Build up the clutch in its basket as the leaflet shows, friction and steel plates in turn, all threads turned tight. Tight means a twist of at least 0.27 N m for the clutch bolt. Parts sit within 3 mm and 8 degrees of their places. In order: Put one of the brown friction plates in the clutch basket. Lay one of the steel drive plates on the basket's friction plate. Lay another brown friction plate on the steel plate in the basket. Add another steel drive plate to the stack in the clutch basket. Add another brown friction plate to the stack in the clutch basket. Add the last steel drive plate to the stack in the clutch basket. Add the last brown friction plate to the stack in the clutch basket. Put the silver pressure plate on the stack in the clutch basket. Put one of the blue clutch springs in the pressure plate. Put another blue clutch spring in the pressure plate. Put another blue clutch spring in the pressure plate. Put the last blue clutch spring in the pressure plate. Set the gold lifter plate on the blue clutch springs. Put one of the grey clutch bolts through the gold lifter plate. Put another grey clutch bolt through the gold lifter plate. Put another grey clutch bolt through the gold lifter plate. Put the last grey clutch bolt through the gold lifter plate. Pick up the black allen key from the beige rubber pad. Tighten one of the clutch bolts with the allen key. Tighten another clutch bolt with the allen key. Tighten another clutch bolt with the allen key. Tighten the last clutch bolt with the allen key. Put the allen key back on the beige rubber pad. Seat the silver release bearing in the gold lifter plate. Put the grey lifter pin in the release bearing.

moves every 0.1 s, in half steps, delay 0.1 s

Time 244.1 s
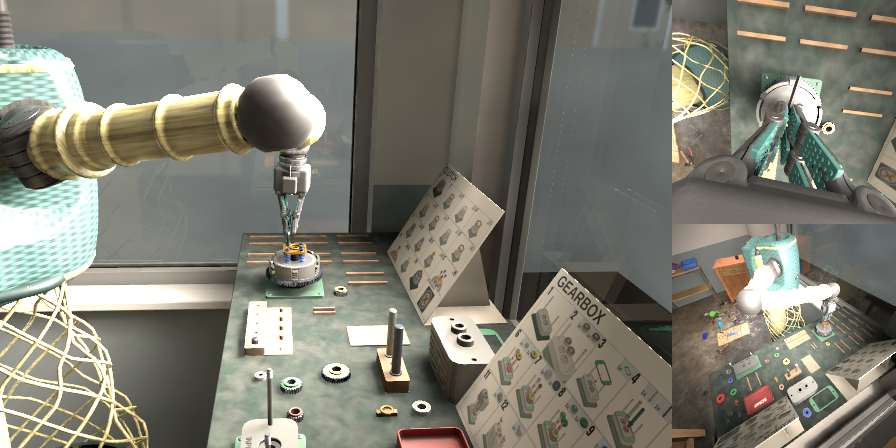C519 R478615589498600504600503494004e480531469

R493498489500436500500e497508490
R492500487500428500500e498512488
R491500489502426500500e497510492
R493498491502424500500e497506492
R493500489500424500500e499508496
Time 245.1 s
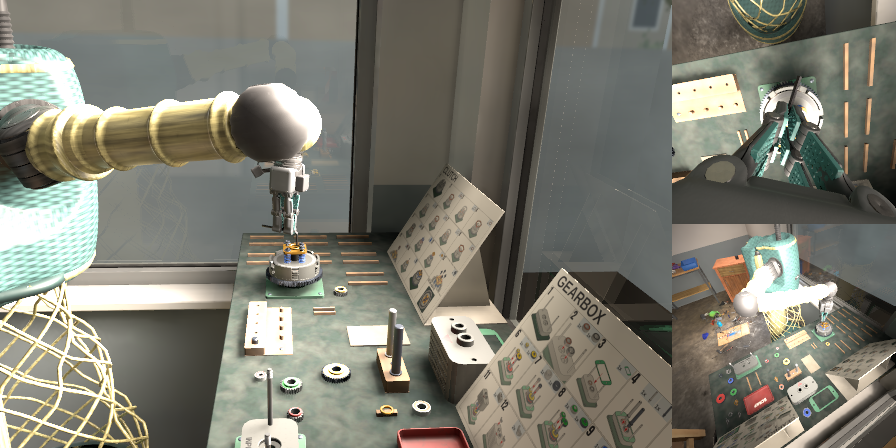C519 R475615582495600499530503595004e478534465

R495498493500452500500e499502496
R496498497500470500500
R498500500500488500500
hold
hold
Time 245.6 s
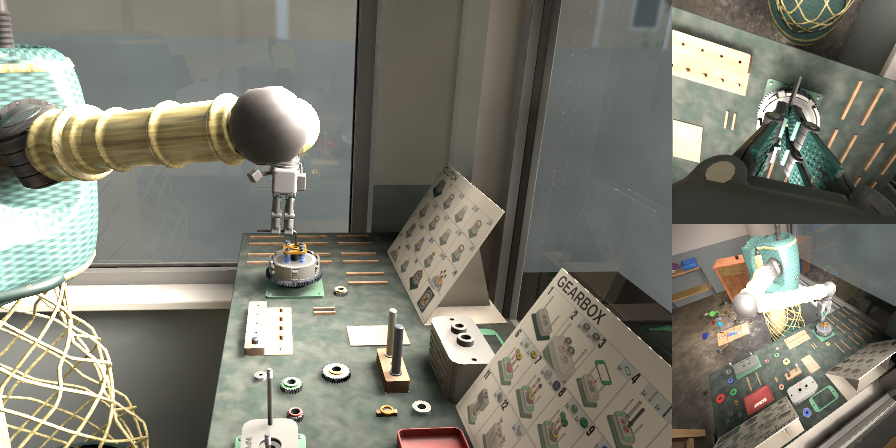C519 R474615581496600497491502600004e478535464

R500498500500500500500
hold
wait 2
R512500504500502498500
R524502505502504498500
R518502504
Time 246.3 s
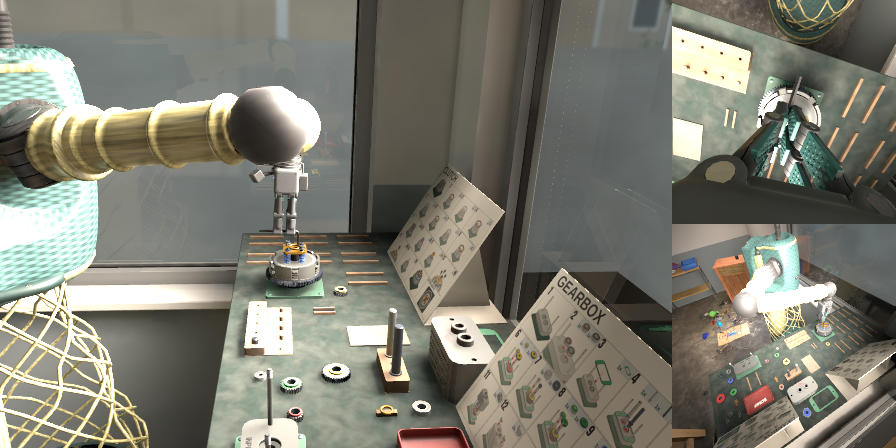C519 R476615581497600498492502600004e478535464

R504502503
hold
R498500502
hold
hold
R498500500
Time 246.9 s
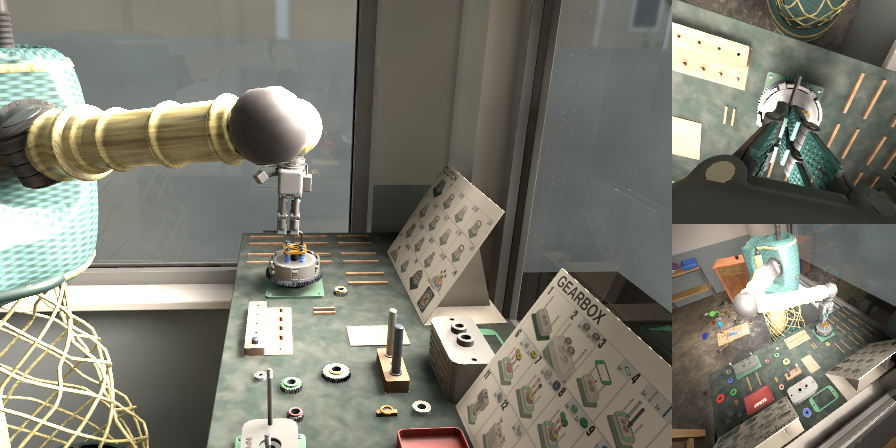C519 R478615581497600498493501600004e478535464

R498502500
R498504502
R498504502
R500504500
R498506500
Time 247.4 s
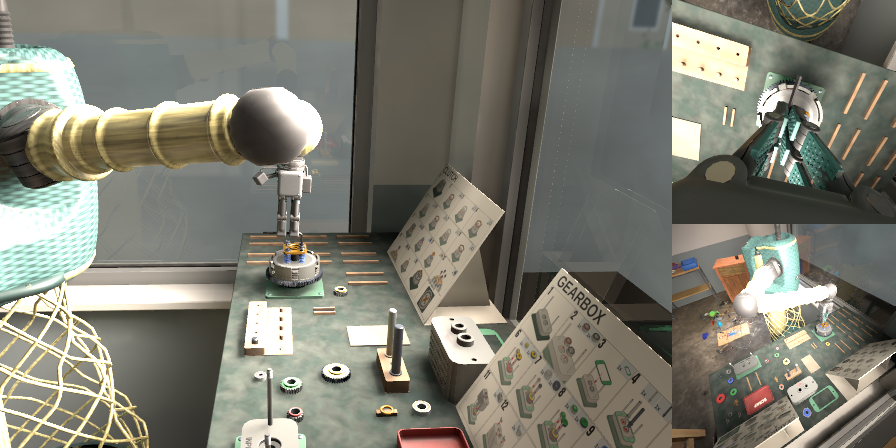C519 R477616581497600498493502600004e478535464

hold
hold
R498500502500500500510
R498500502500500500509
hold
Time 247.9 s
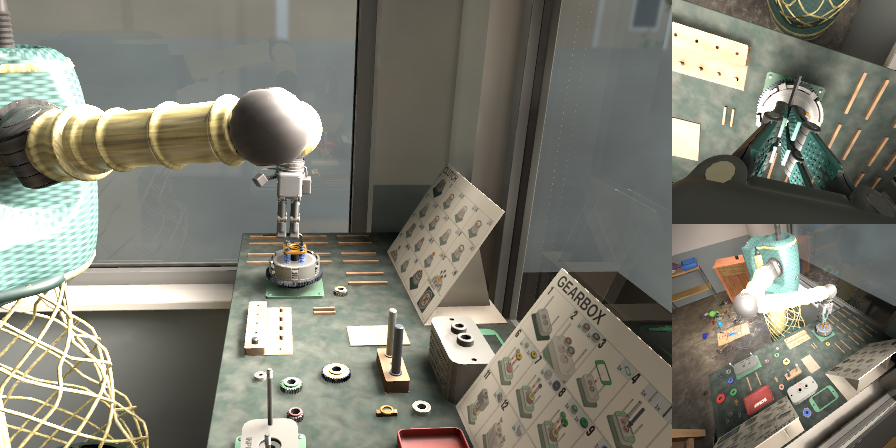C519 R477617581497600499493501600013e478536464

R500500500
R500496500
R500484500
R500472498
R501474480500500498500
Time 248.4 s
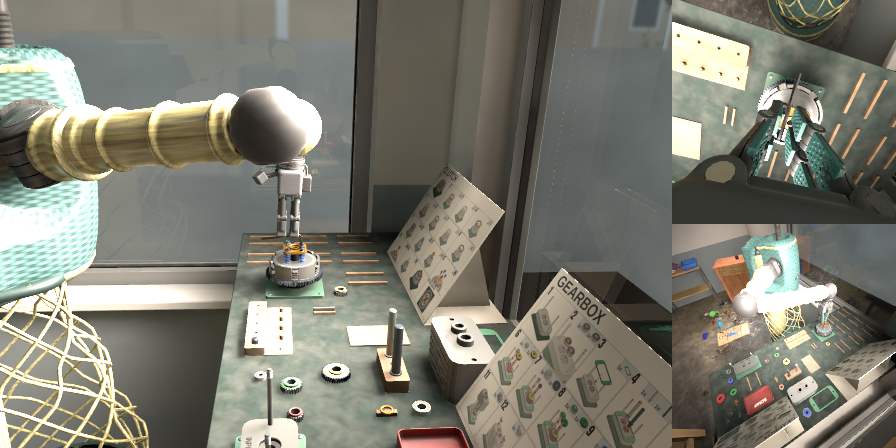C519 R478614581497600499493501600015e478534464

R504488458503500496485e474520452
R509514447
R511534451502500498500
R504542472500500498500
R488538496
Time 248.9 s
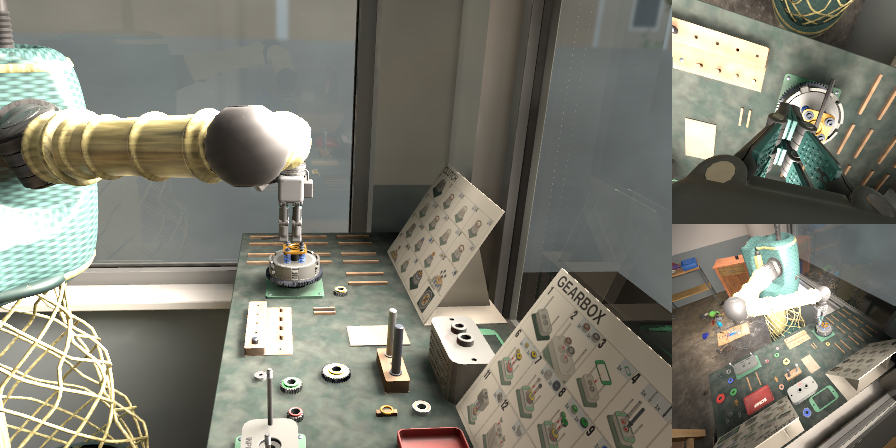C519 R479617570499600501493499600000e472540452

R470520530
R460506559e536482561
R474500585500498500500e548478591
R503500599500496500500e551474604
R545500589e539478588
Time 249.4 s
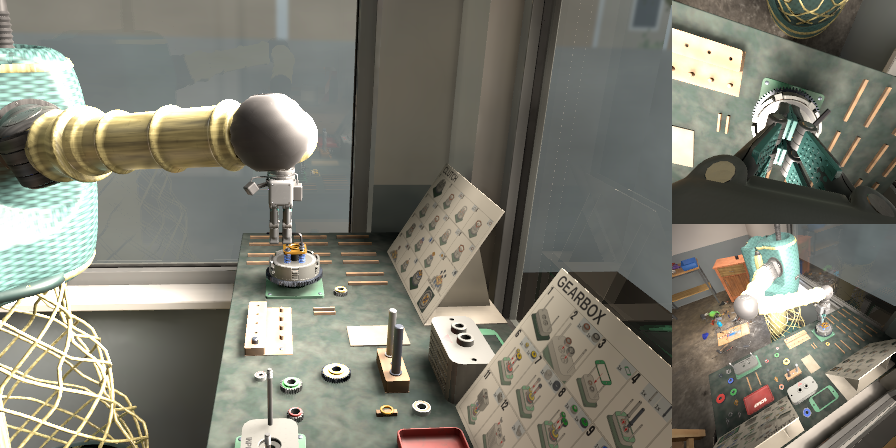C519 R473621584500600500492500600000e479538464

R578500563500498500500e525492558
R596498519e508504517
R598500477502498500500e493512477
R577500438502496498500e476514436
R546498413e465518417
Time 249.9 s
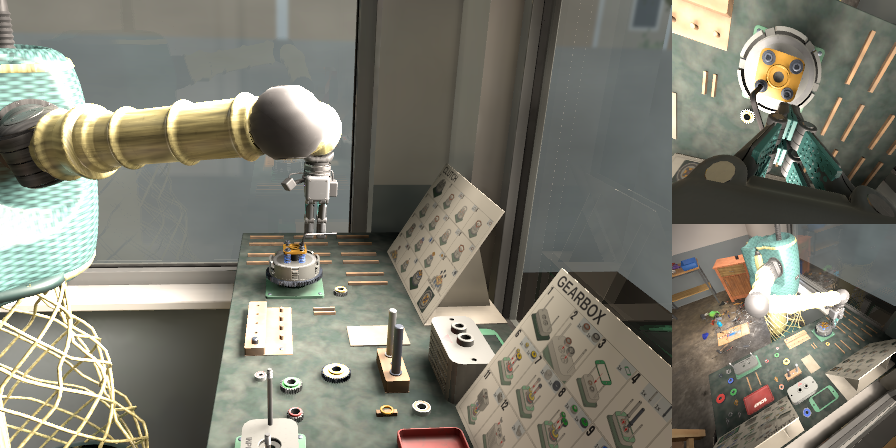C519 R495622591499600500490500599000e484536476

R501496403500498498500e454524403
R460498406500498500500
R426500434500498500500
R405498471498496500500
R403498517e507498511
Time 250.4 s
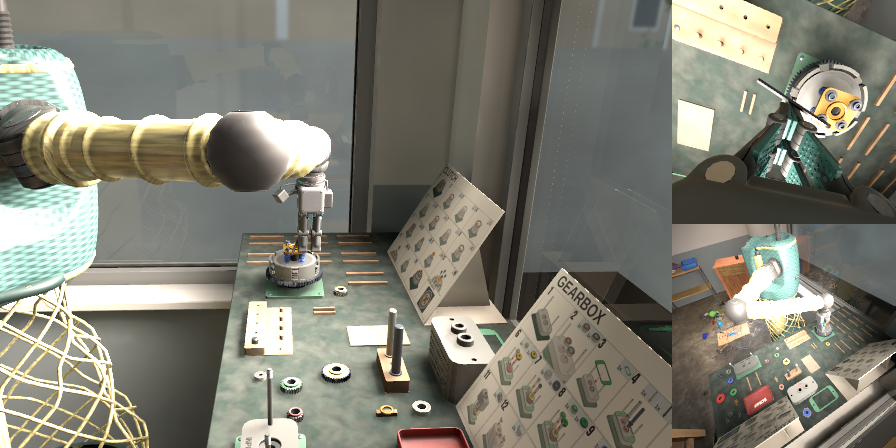C519 R488621569500600501487499599000e472542452

R414498557498498500500
R448500588
R486502601500498502500
R532502595500496502500e545480599
R569500574e531494573
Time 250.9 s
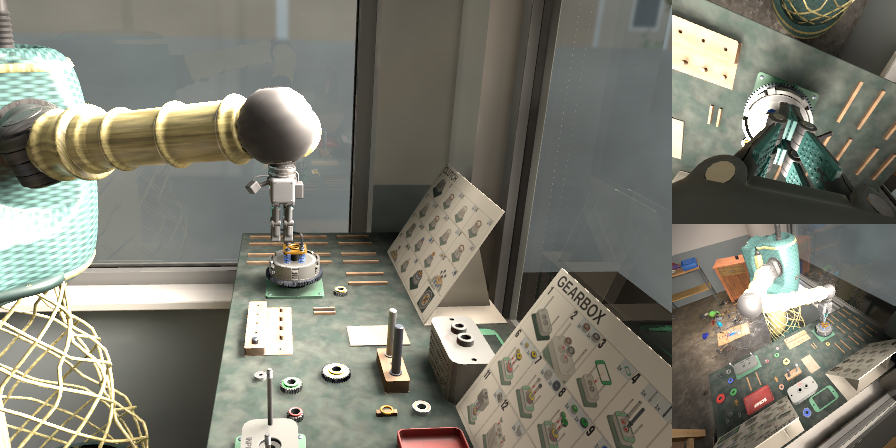C519 R474622588500600499484501599000e481536469

R590500534502498500500e512500528
R600498493502498500500e498508488
R585498451502498500500e482514451
R559500421502496498500e468520421
R515498403e456522405
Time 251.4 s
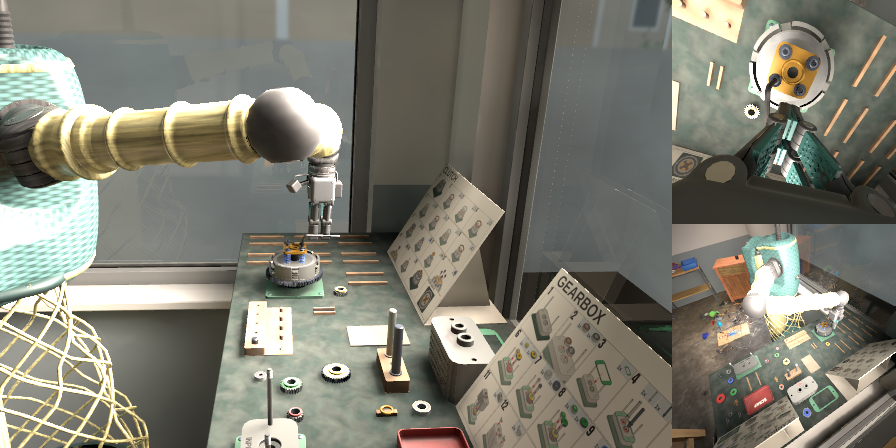C519 R497622587499600500482500598000e483537473

R473496402e448522402
R435498425498498500500e454520419
R409500457498496500500e468516449
R400500505e497500496
R407498546e525482540
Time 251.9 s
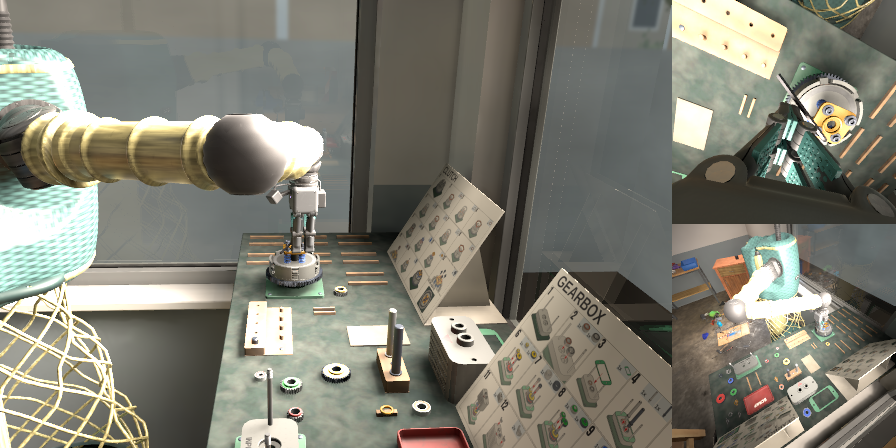C519 R484621569500600501480500598000e471542451

R437498580498498502500e548470581
R474500599498496502500e556468606
R519502599e550478606
R558500582502498502500
R585500546502498500500
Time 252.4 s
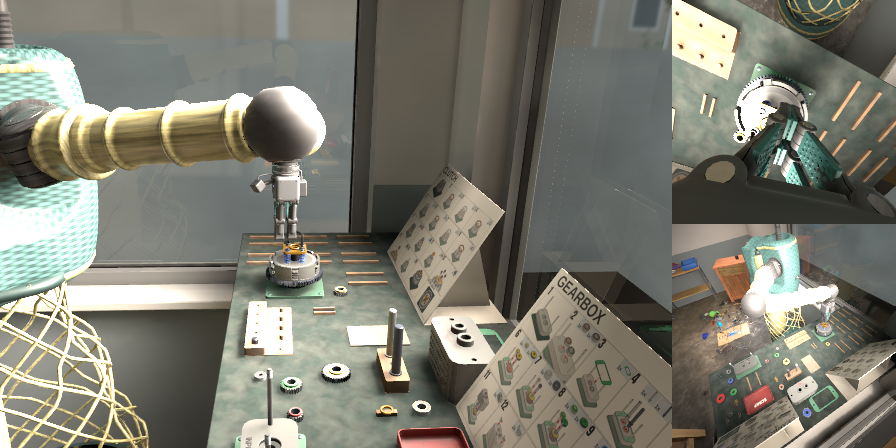C519 R477621591500600499478501597000e482536472

R600500507502498498500
R592500464502498500500e487516460
R570498429502496500500e473524430
R529498405e460522410
R485498399500498498500e450524403
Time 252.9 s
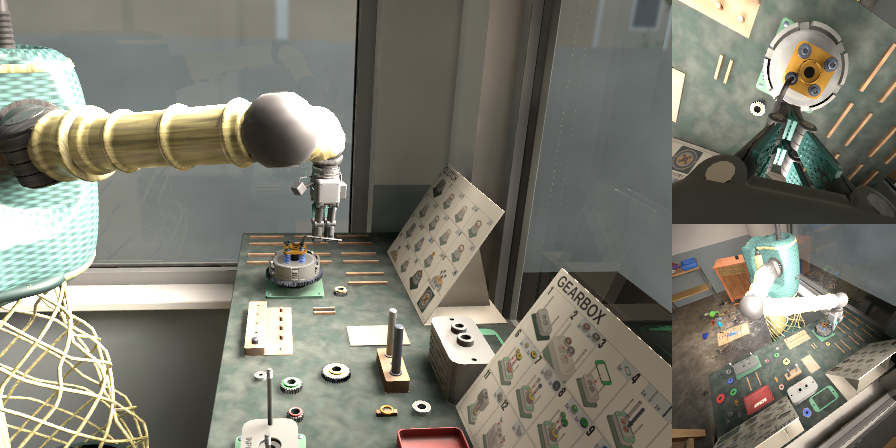C519 R499621581499600500475499597000e479539465

R442498418498498498500e453524415
R414500448e464518439
R402498493498498500500e489506480
R405498534e517488526
R428500571498498502500e543472572
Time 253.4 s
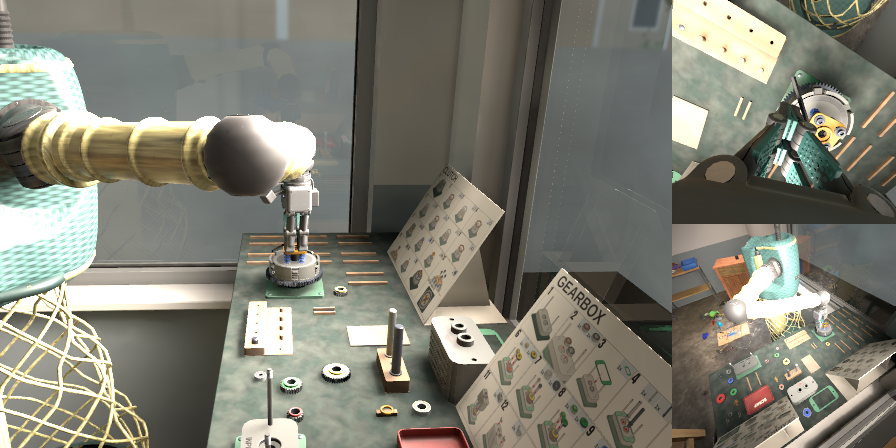C519 R480621570501600500473500596000e472543451

R461500596e555468602
R507502600
R547500589
R579500557e523494554
R598500521e508508515
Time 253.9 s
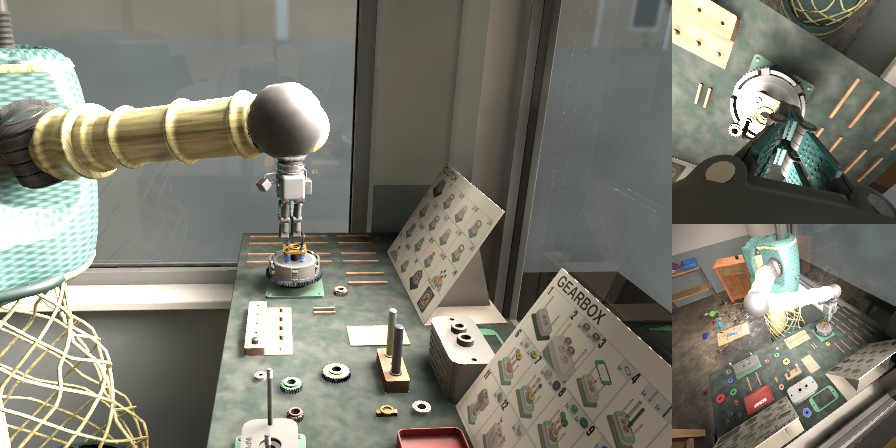C519 R480621593500600499472501596000e484535475

R594500474e491512475
R577500438e478516441
R540498411e463520412
R499498399
R455498411
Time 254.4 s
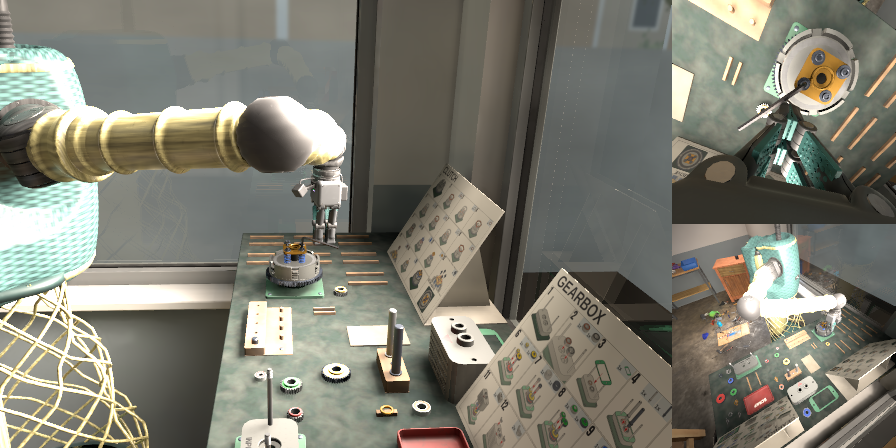C519 R499621580499600500473500596000e480539467

R424498435
R406498477e478510465
R405498513e502500500
R430500529e515492522
R458500529
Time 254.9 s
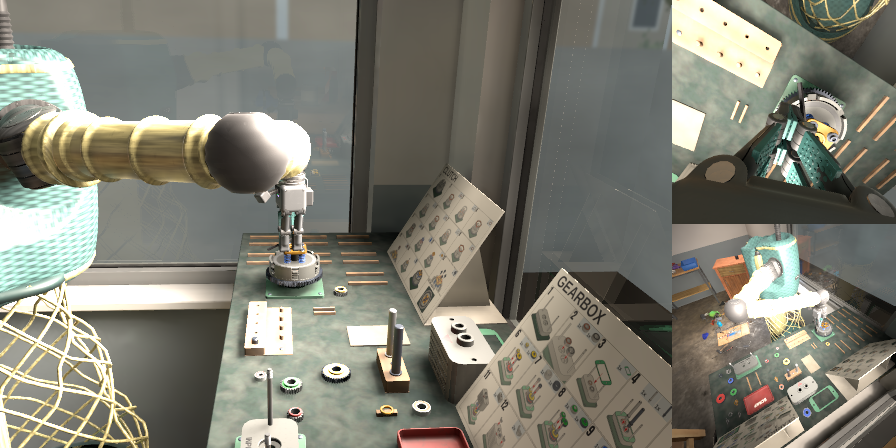C519 R478621571501600500472500596000e472542452

R481500518
R493500507
hold
hold
R498486500
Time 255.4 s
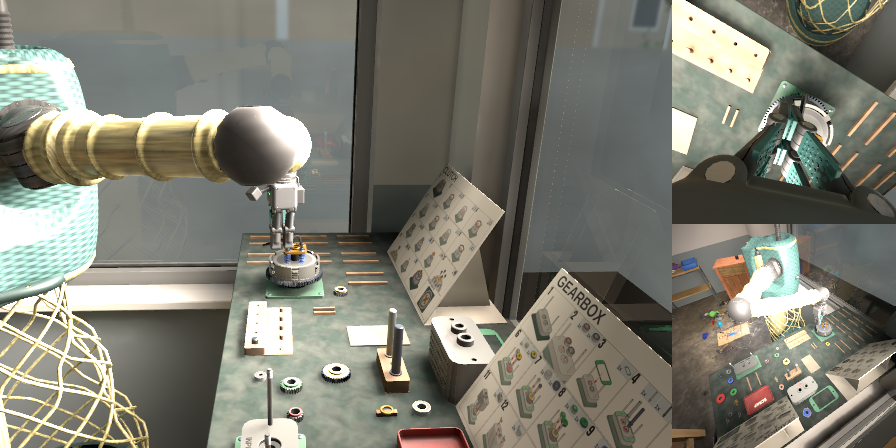C519 R474621573500600499472500596000e474541456

R502474500502500500526
R505466505503496494500
R508466513504492488500
R509480521504490484500
R507494523504490484500
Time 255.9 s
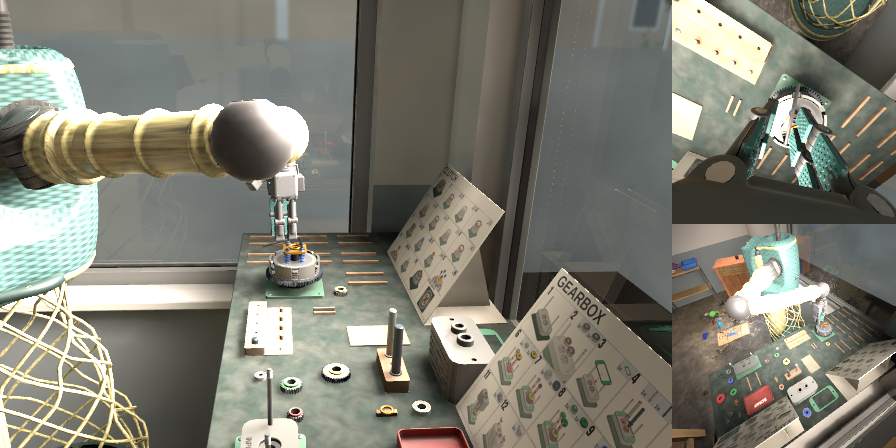C519 R476614576507600502468500595026e474538456

R504500517504494488500
R501500508503496494500
R500500502
hold
hold
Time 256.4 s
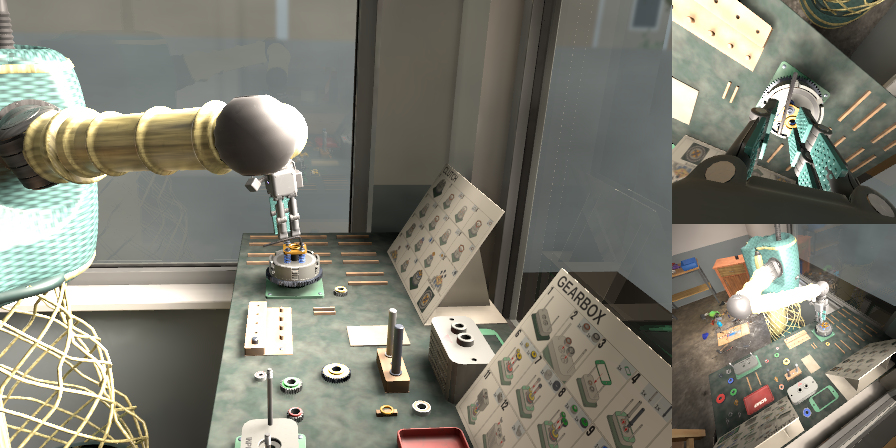C519 R477614578512599505464500593026e474537457

R500510502500494498500
R502520500500488498500e502516500
R500524500
R500522500500496500500
R498514502
R498504502
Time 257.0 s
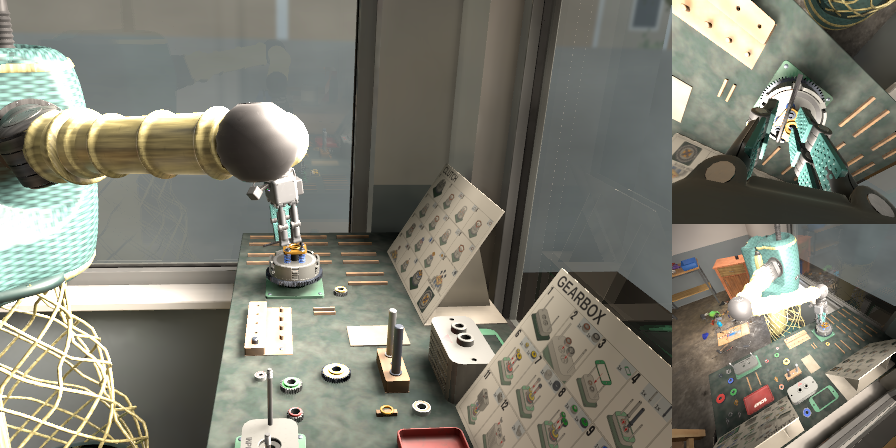C519 R477619578513599506458500591026e475540457

hold
R500498500500500500474
hold
hold
hold
hold
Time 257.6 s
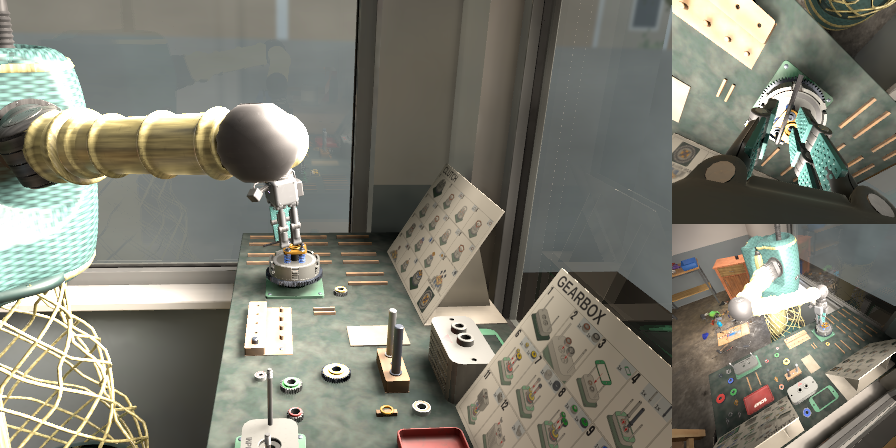C519 R477619578513599506458500591016e475540457

hold
hold
hold
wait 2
R501498506499514510500
R502494512495528522500
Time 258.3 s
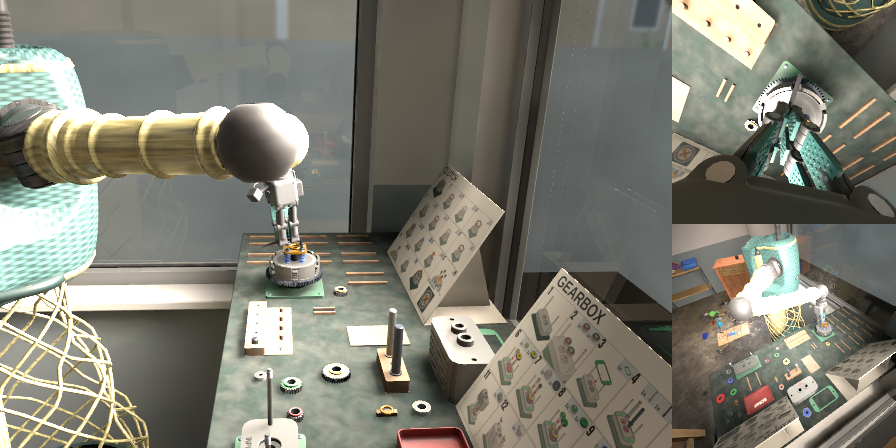C519 R477619578512599505460500591004e475540457

R504494515495534526500
R504494515495534524500
R502498512498534514500
R498500514499536504500e505502507
R498500514500536500500e503502504
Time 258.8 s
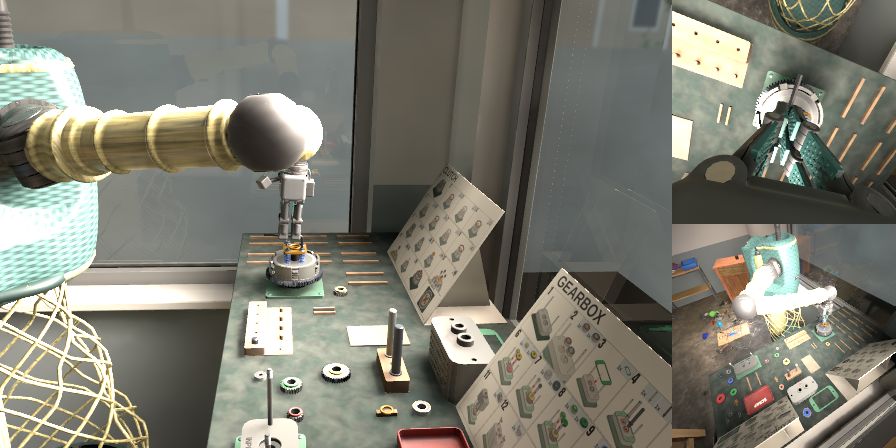C519 R478618581494600501490499599004e478537463

R498500512500534502500e503498506
R499500510502522502500e502502502
R499500506
hold
hold
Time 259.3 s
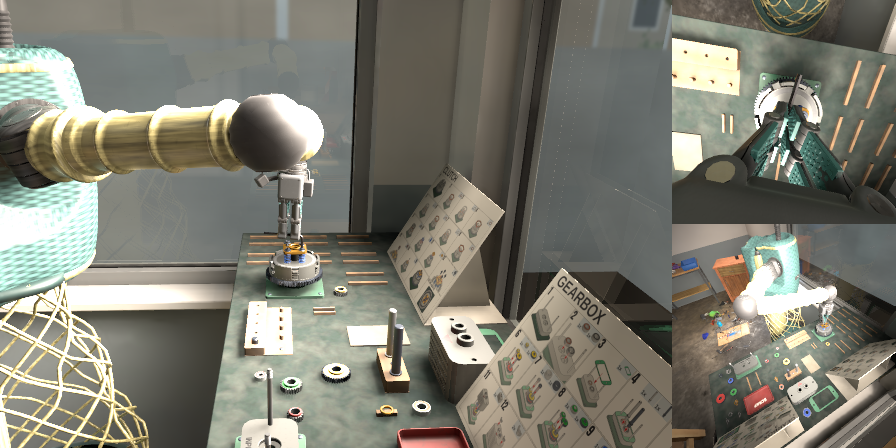C519 R478618582495600502506499600004e478537464

R499500504502498502500
R500498500501488504500
R500498498501480504500
R498498498500478500500
R498492500500486498500
R497484504
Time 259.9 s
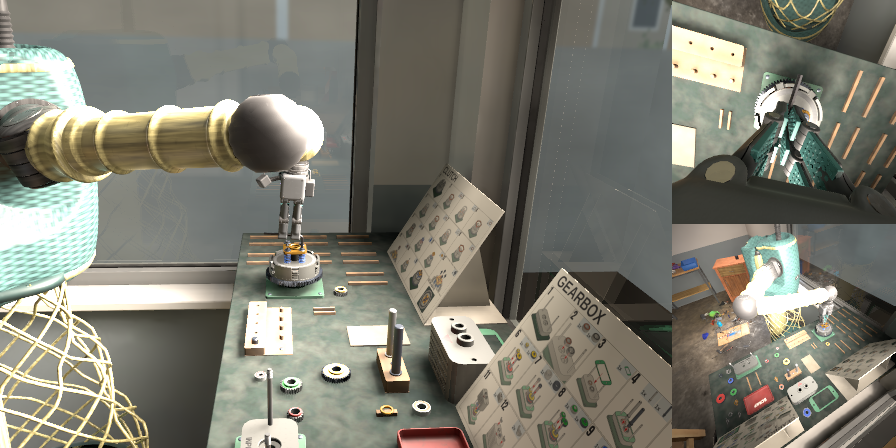C519 R478618581494600501492499600004e478537463

R491482507
R478486511
R459492523
R445498531500498500500e516494534
R454500526
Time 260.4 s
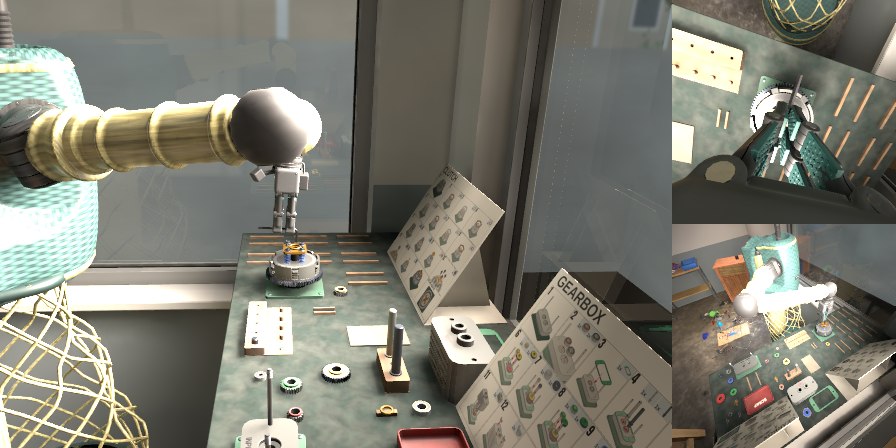C519 R473615584494600501492499600004e479535466

R472500514
R483500506
R491500505
R496500503
hold
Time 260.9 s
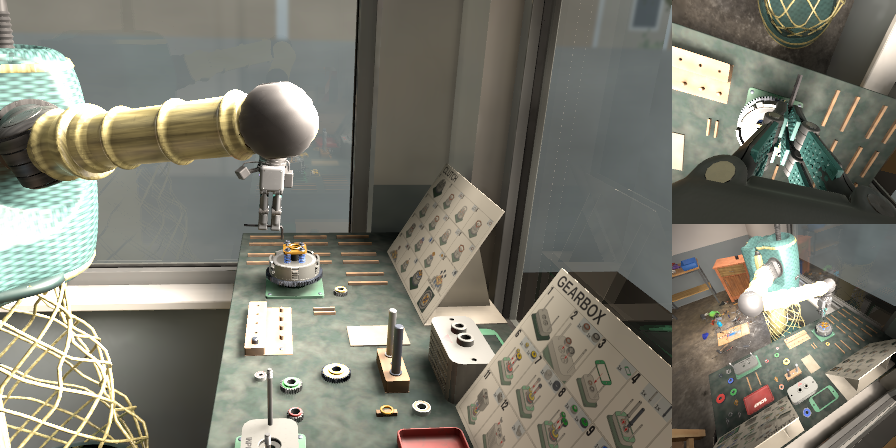C519 R466615588494600501491498600004e481534470

hold
hold
R511500506502502498500
R521500509
R517502506502502498500
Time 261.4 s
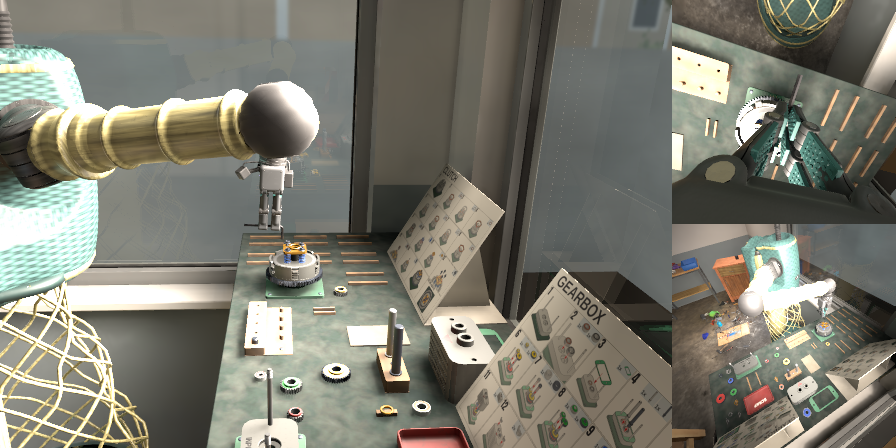C519 R466615589495600502491498600004e481534470

hold
hold
hold
hold
hold
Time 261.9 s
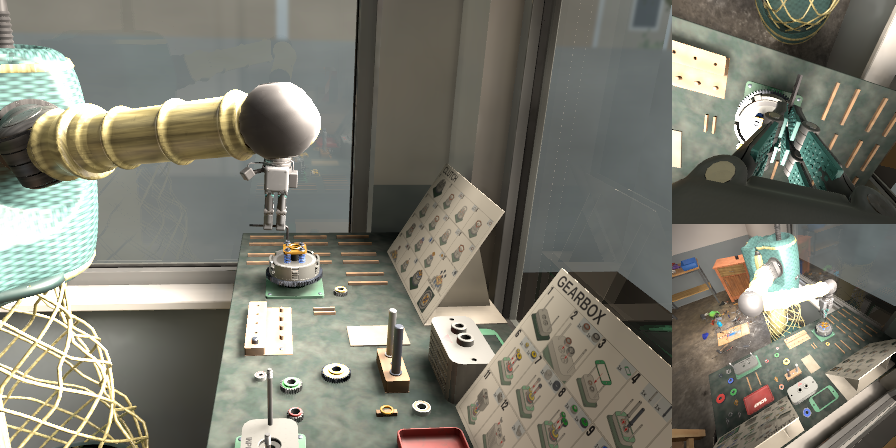C519 R469615589495600503492497600004e481534470

R498502498
hold
R500504498
R500506500
R500506500
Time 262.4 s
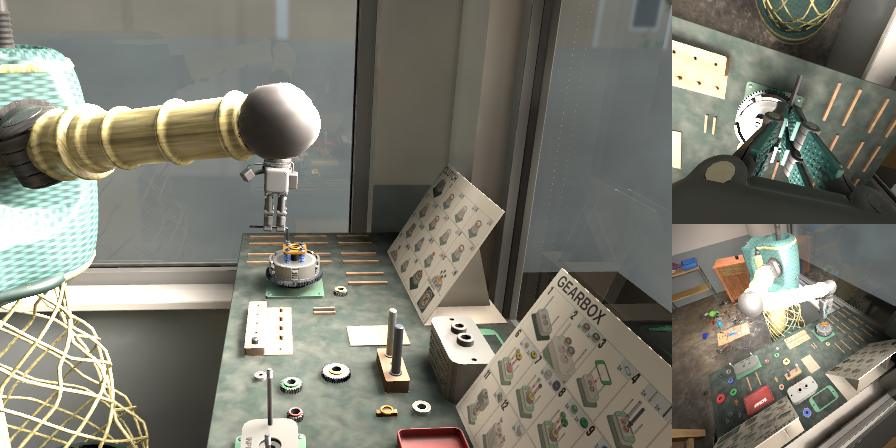C519 R469616589495600503492497600004e481535470

R498504500
hold
hold
hold
R498500502498500500510
R498500502500500500509
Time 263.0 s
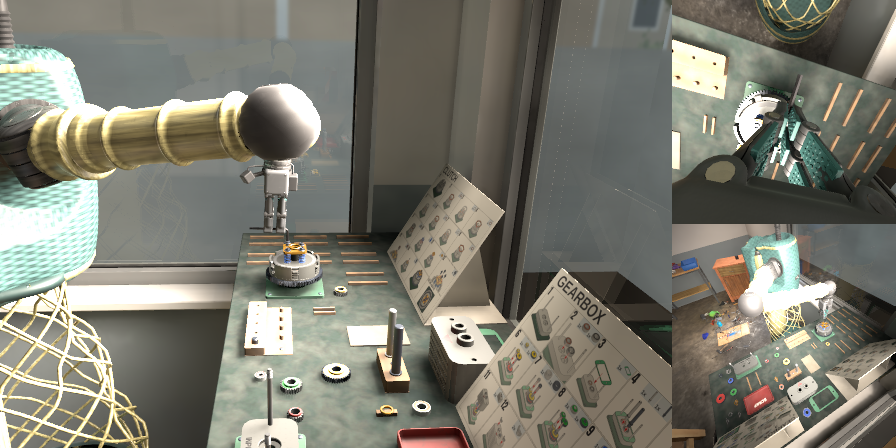C519 R469617589496600503492497600004e481535470

hold
hold
R500492500
R500476500
R500472488498500500500
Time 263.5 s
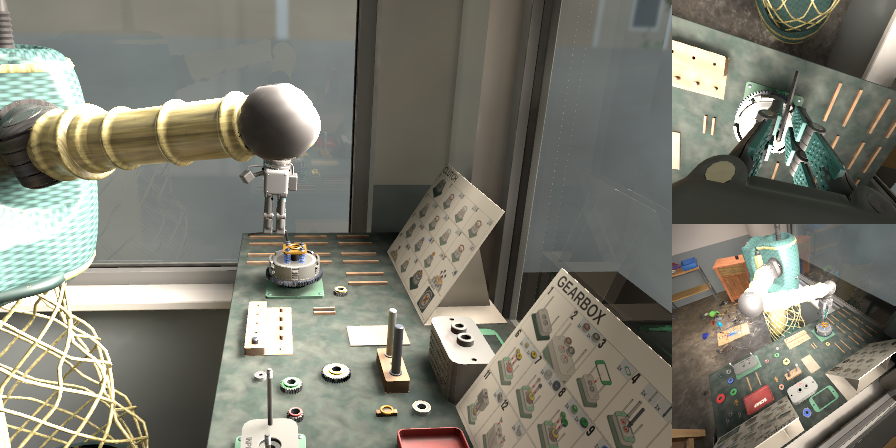C519 R469616589496600503492497600015e481535470

R502480468497500496500e486506472
R506500454497500494485
R509528451497500496500
R503542462496500497500
R494540483
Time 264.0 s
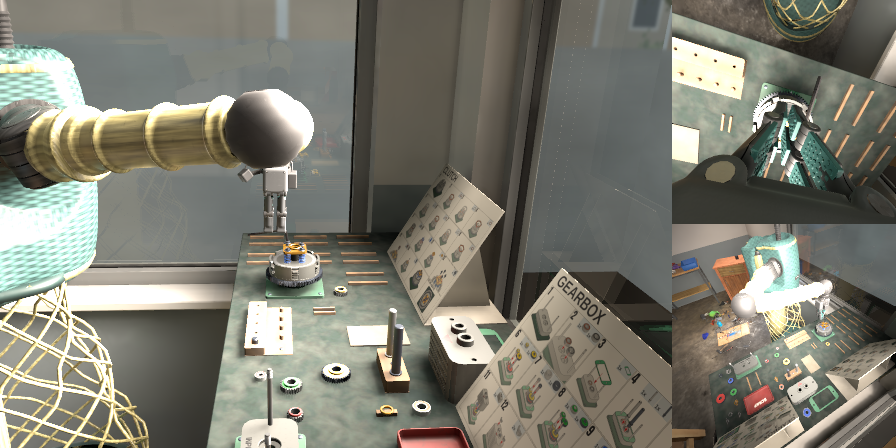C519 R470615580499600501492499600000e477537461

R478526515498498498500
R459512547e530490559
R464502576500498500500e541482588
R489500595500498500500e544478609
R528500595500498500500e536480596
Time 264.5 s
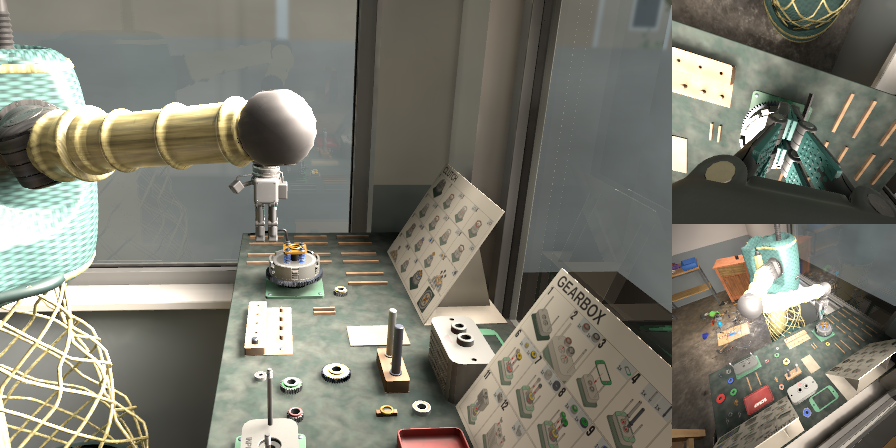C519 R464621587500600500491500600000e482536472

R564500577e523492570
R589498540502498500500e509502525
R601500497502496500500e496510481
R589500453e484516441
R563498422502498498500e471516413
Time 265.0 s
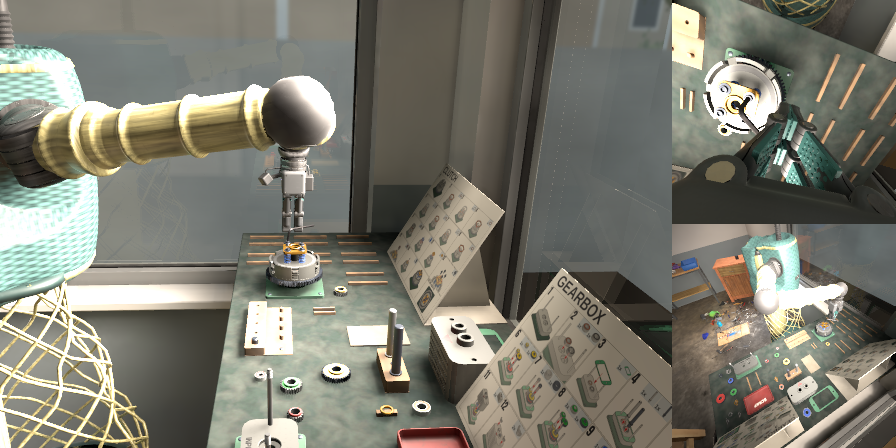C519 R481621602499600499488501599000e487534486

R523498406500496498500e463518400
R477498400e455520395
R440498419e459518414
R411498454500498500500e473510448
R402500497e498500500
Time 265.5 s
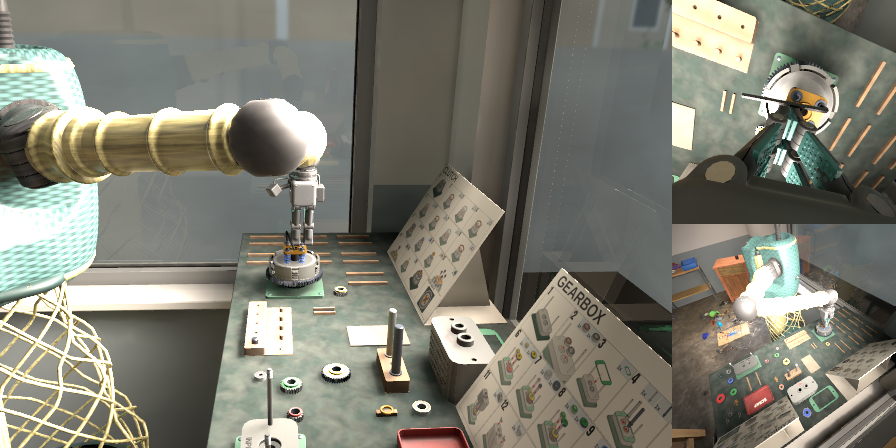C519 R483621579500600500486500599000e477539461

R406498540498496500500e525486552
R431500575
R469500599
R511500598500498502500
R553500584e527494582
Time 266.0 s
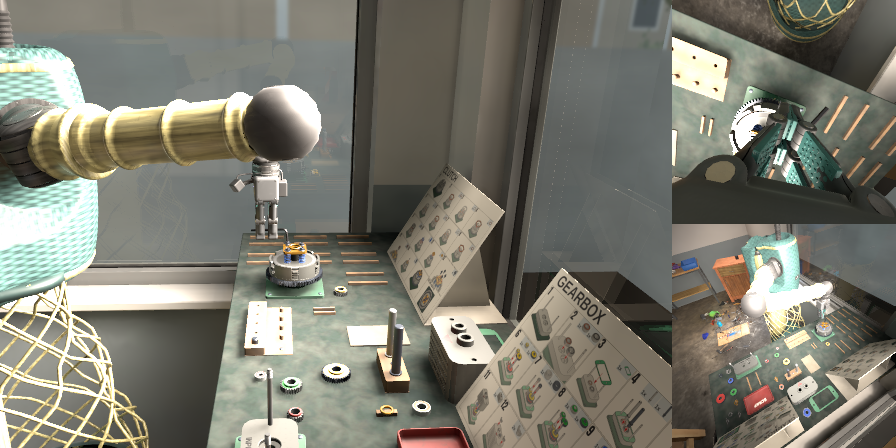C519 R464621591501600500484500599000e484535476

R582500551502498500500e513504538
R599500511502496500500e500510498
R595500470e489514460
R571500433502498500500e476516424
R536498410e465518402
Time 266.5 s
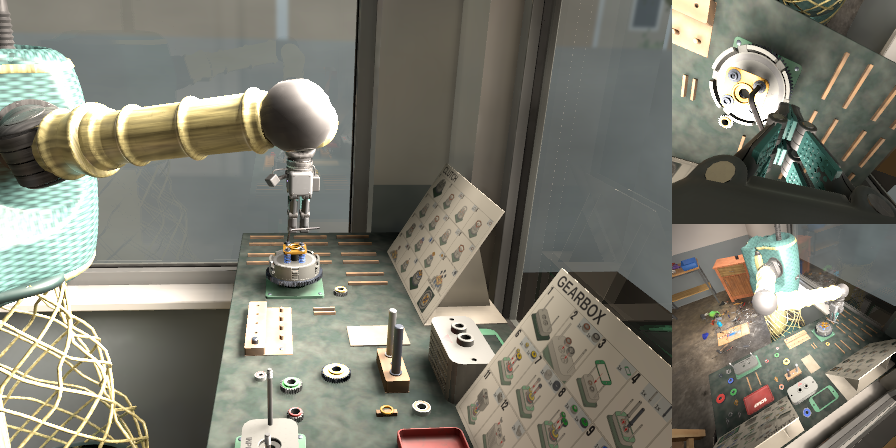C519 R485621600499600499481501598000e486535483

R493498398500498498500e456522393
R453498413498496498500e458518408
R419498443e470514439
R401498483498498500500
R402500525
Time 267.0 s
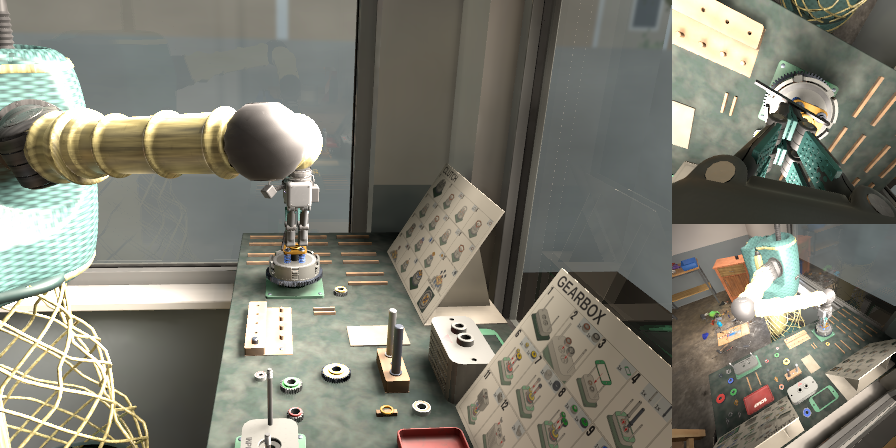C519 R480621577500600500479500598000e476540459

R423500564498496502500
R457500593e548472607
R499500601500498502500e544482609
R540500592e532488591
R574500564502498500500e519498557
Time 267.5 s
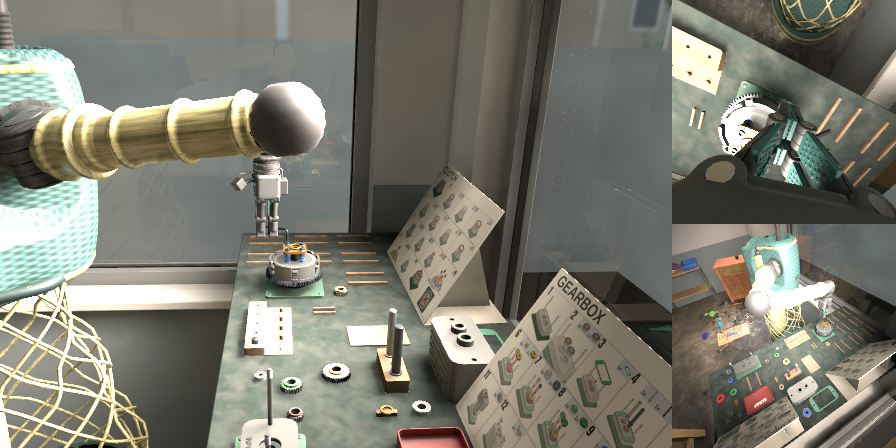C519 R465621594500600499477501597000e485535480

R595500527502496500500e506508515
R597500483e492510469
R582500444502498498500e480516437
R550498416502496498500e468518409
R507498400e457518395
